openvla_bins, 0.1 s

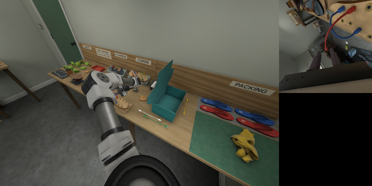R -228 1 745, -91 35 21, 40 83 39, 30. Base. Camera 663, 0 -74 -67

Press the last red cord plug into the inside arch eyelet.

126 129 128 128 128 128 69 128 128 128
